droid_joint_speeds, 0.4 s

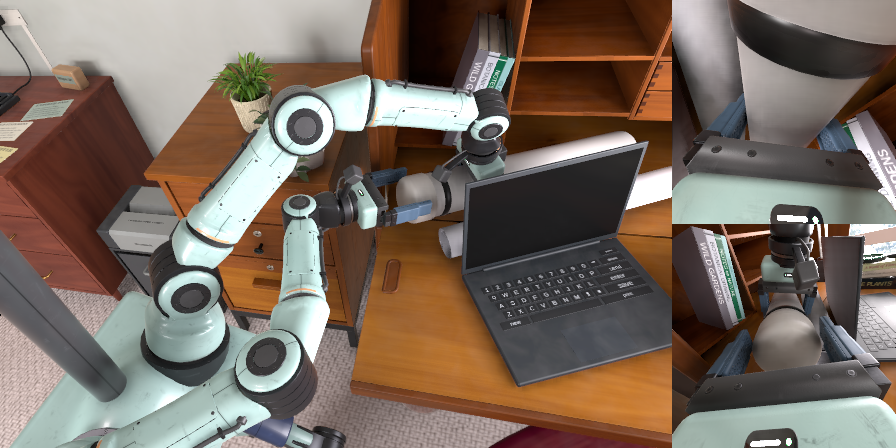R joints -41 90 62 75 12 -74 92, 237 480 145, 77 62 -13, 62 -78 -1, 94. L joints 42 25 17 65 -37 65 15, 351 574 94, 0 29 -96, -59 77 23, 88. Torso joints 179. Camera 365 -129 726, -31 62 -73, 94 32 -12

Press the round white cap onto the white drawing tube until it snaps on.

[0.17, -0.08, -0.12, 0.52, -0.32, -0.34, 0.22, 0.00, 0.05, 0.03, 0.00, -0.01, 0.01, -0.08, -0.09, 0.17, 0.000]
